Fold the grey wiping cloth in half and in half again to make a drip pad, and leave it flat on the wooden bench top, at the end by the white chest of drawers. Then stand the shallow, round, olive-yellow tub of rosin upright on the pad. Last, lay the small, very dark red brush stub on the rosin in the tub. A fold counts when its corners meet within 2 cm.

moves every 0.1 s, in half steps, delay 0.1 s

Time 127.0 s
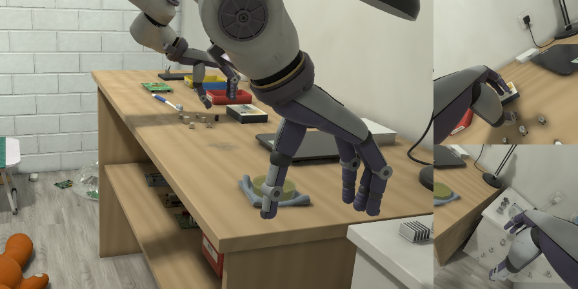C518 R532563392500600500593500537098t516494637i528608638m506608638r483609634 L506577584533594494409530472050t517482637i525416638m506415638r485415634

L501508502500520524500
L501506502505516529500
L500506504507512530500
L501504502510508526500
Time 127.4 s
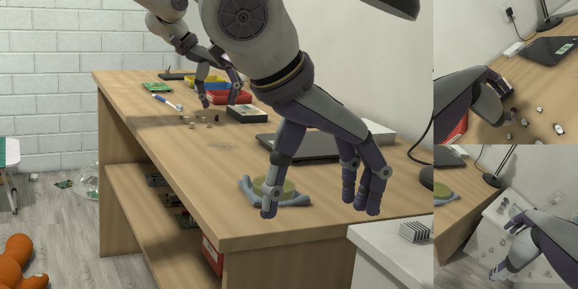C518 R532563392500600500593500537098t516494637i528608638m506608638r483609634 L506579584516598491402514485050t517482637i525416638m506415638r485415634

L502504499510506522500
L503502501506506513500
L503502501503504505500
L500500500501502502500
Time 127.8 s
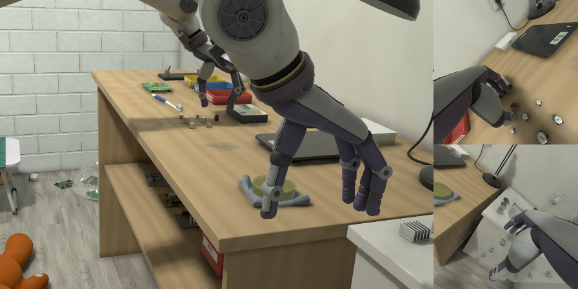C518 R532563393500600500593500537098t516494637i528608638m505608638r483609634 L505580585499600496400499492050t517482637i525416638m505415638r485415634

hold
L500500500
hold
L500504500500502500500t500495500i500504500m500504500r500504500
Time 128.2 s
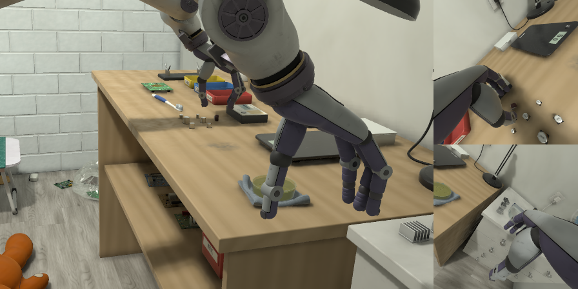C518 R532563392500600500593500537098t516494637i528608638m505608638r483609634 L505580585499600496400498492050t517482637i525416638m505415638r485415634

L498516501500504500500t500490500i499509500m500509500r501510500
L498524501500506500500t500497500i500501500m500501500r501506500
L500524500t500494499i500503500m500501500r500505500
L500522500500502500500t500498500i500503500m500503500r500503500
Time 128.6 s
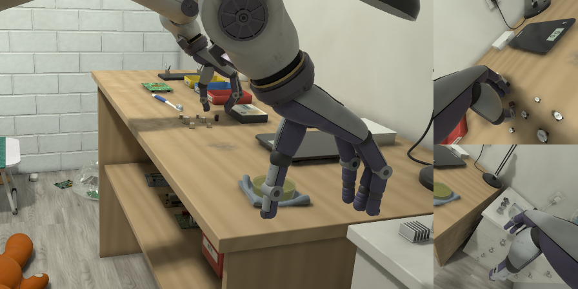C518 R532563393500600500593500537098t516494637i528608638m506608638r483609634 L505583585498600497400498495037t517475637i525422638m506421638r486422634

L498522501t500496500r500504500
L500518500t500497500i500505500m500505500
Lt500499500i500501500m500501500r500501500
L501502502t500495499i500503500m500501500
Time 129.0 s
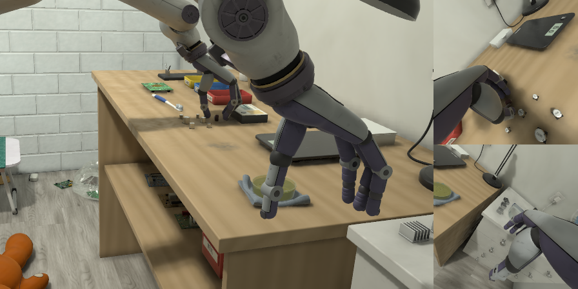C518 R532563392500600500593500537098t516494637i528608638m505608638r483609634 L505588585498600497400498496030t517472637i525426638m505425638r486426634

Lt500499500i500501500m500502500
Lt500498500i500502500m500501500
Lt500502500i500499500
Lt500501500i500499500m500501500
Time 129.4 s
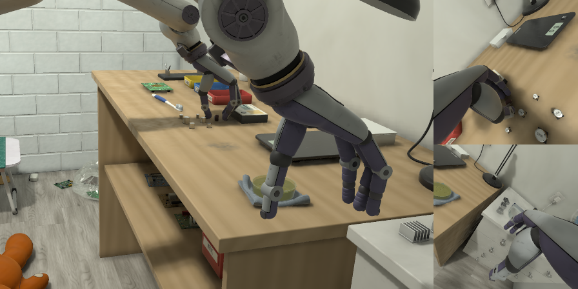C518 R532563392500600500593500537098t516494637i528608638m505608638r483609634 L505588585498600497400498496027t517470636i524427638m506426638r486426634

L500502500
hold
L500504500
hold
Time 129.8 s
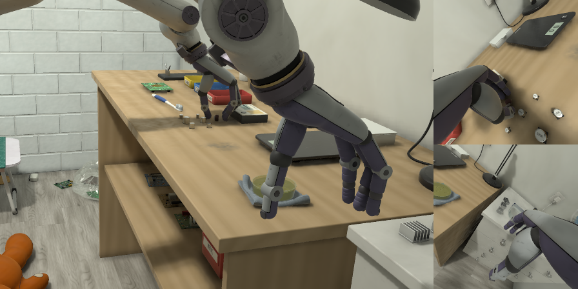C518 R532563392500600500593500537098t516494637i528608638m506608638r483609634 L505588585498600497400498496028t517471636i524426638m505427638r486426634

L500502500
L499502498
hold
L500500500i500501500
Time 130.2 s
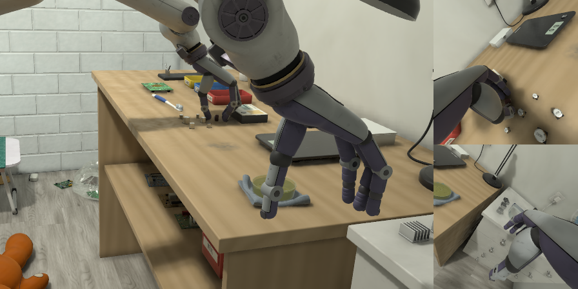C518 R532563392500600500593500537098t516494637i528608638m506608638r483609634 L505588585498600497400498496028t517471636i524426638m505427638r486426634

Lm500499500
hold
hold
L500502500
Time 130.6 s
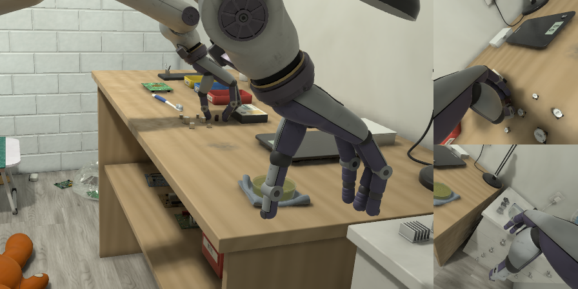C518 R532563392500600500593500537098t516494637i528608638m506608638r483609634 L505588585498600497400498496027t517471636i524427638m505427637r486426634

hold
L500504500
Lm500500501
hold
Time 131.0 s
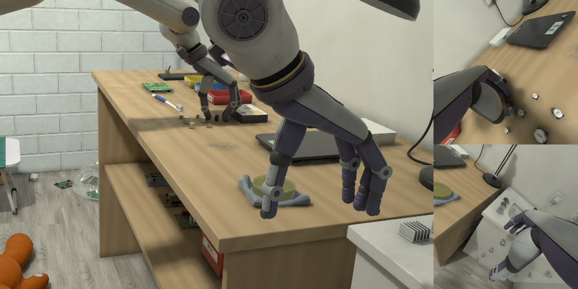C518 R532563392500600500593500537098t516494637i528608638m506608638r483609634 L505589585499600497400498496027t517471636i524427638m505427637r486426634

hold
Lt500497500i500504500m500503500r500504500
Lt500496500i500505500m500504500r500505500
Lm500505500r500505500
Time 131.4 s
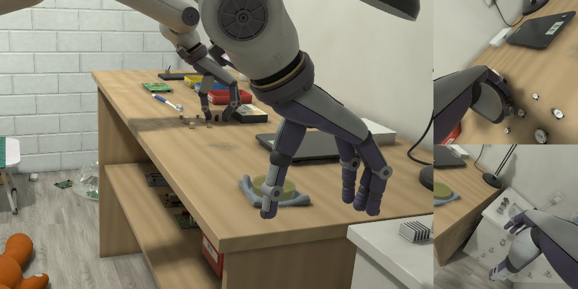C518 R532563392500600500593500537098t516494637i528608638m506608638r483609634 L505588585499600497400499496024t517469636i524429638m506429638r486428634

Lt500497500i500505500m500504500r500505500
Lt500497500i500505500m500504500r500505500
Lt500497500i500505500m500504500r500505500
Lt500497500i500505500m500504500r500505500
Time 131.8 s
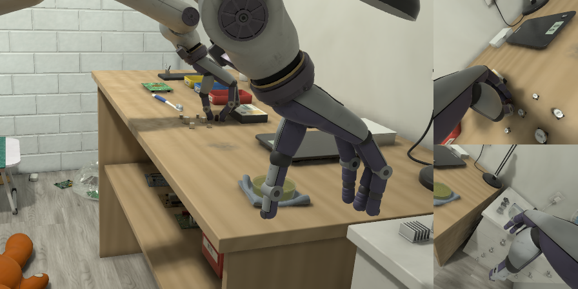C518 R532563392500600500593500537098t516494637i528608638m505608638r483609634 L505589585499600497400499496014t517465636i524435638m506434637r487435634

Lt499497500i500505500m500504500r500505500
Lt499496501i500505500m500504501r500505500
Lt499500500i500501500m500499501r500504500
Lt501495499i500502499m500499500
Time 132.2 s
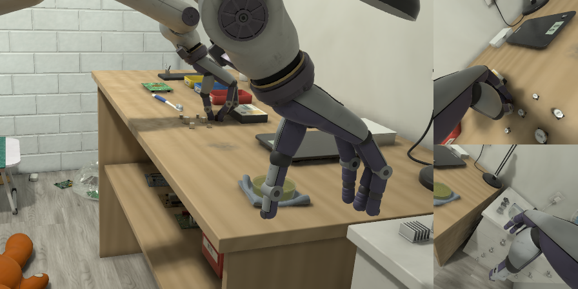C518 R532563392500600500593500537098t516494637i528608638m506608638r483609634 L505588585499600497400499496009t516464638i523440639m506437638r487441634

L497504499t501491497i500504498m500500499
Lt501489497i500506498m500502499
hold
Lt501490497i499507498m500505499r500502500
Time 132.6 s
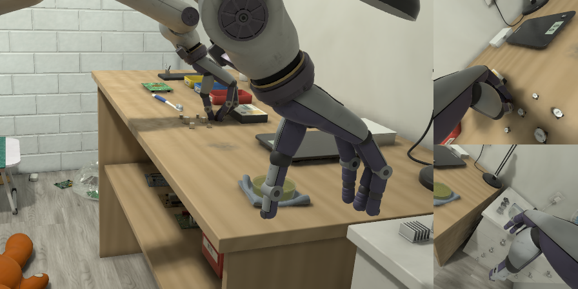C518 R532563392500600500593500537098t516494637i528608638m505608638r483609634 L505588585499600497400498496008t516462637i523440638m506436637r488442634

hold
hold
L499488498
L499474498
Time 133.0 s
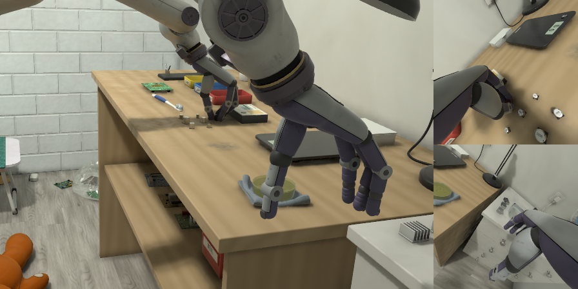C518 R532563392500600500593500537098t516494637i528608638m505608638r483609634 L505588585498600497400498496007t516462637i523440638m506437638r488444634

L500464500t502491498i500505498m500504498
L501464502t502493498i500504498
L501464502
L502468499t500493498
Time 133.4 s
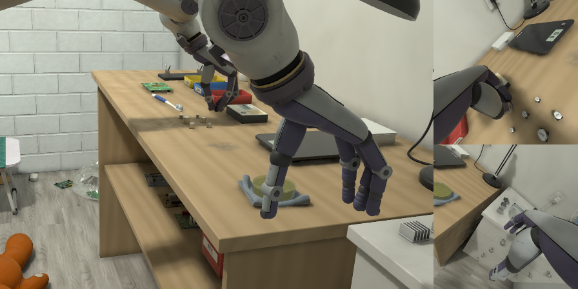C518 R532563392500600500593500537098t516494637i528608638m506608638r483609634 L505581585498600497400498496007t517462637i523441638m505437638r488444634

L500480500
hold
L500500500
hold
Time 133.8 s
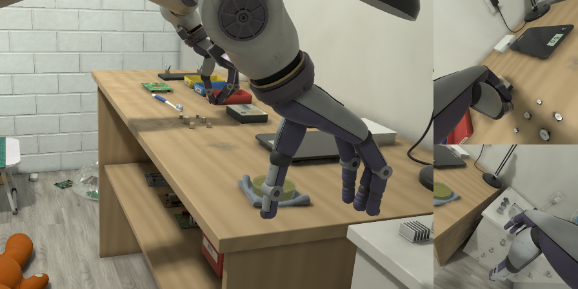C518 R532563392500600500593500537098t516494637i528608638m506608638r483609634 L505577585498600497400498496007t517462637i523441638m506437638r488444634

hold
hold
L504500485
L506498466499502503500
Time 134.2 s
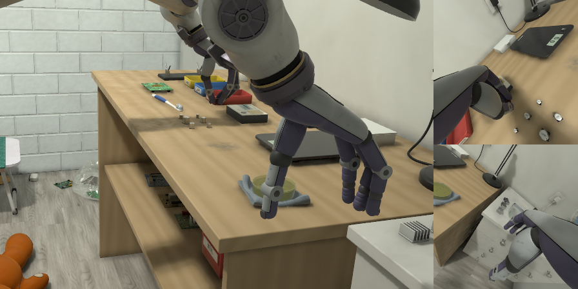C518 R532563393500600500593500537098t516494637i528608638m505608638r483609634 L505577585498600497400498496007t517462637i523441638m506437638r488444634

L511494444
L515492424497502504500
L519490407497504504500
L519492403498504505500
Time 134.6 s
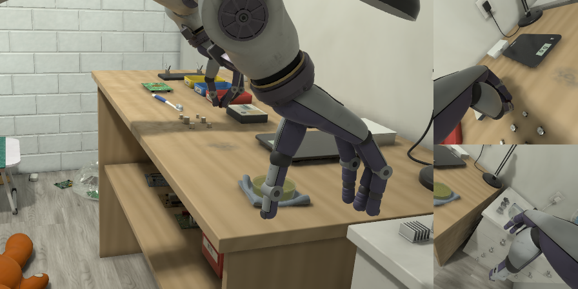C518 R532563392500600500593500537098t516494637i528608638m505608638r483609634 L508576571496600495400496497007t517462637i523441638m505437638r488444634

L520490400498504505500
L522490399497504504500
L520492400
L519492399499502503500
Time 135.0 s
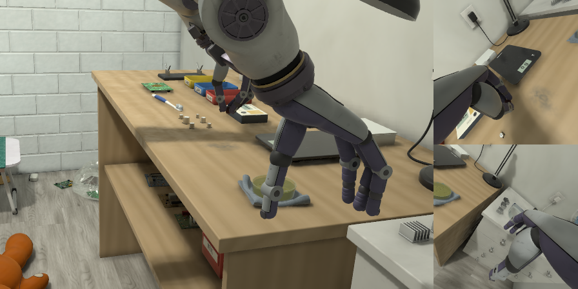C518 R532563393500600500593500537098t516494637i528608638m505608638r483609634 L512574549493600494400493500007t517462637i523441638m506437638r488444634

L520492400
L520494400500502500500
L520498400500504500500
L520502400
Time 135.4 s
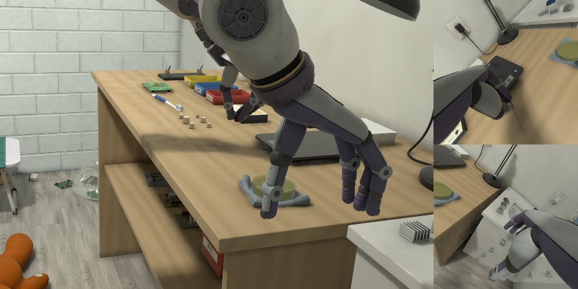C518 R532563392500600500593500537098t516494637i528608638m505608638r483609634 L516572527492599494400492502007t517462637i523441638m506437638r488444634

L520506400
L520508400502500499500
L519508399503502496500t499493498i500503500m500505498
L520508400
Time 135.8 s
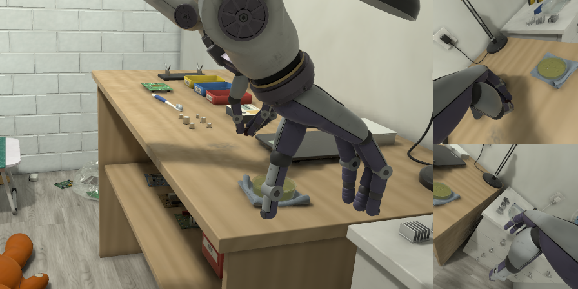C518 R532563392500600500593500537098t516494637i528608638m506608638r483609634 L521574505492600495400492503007t517462637i523441638m505437638r488444634

L520510400501500497500
L519508403500500496500
L517506408499502494500
L516508415499502494500
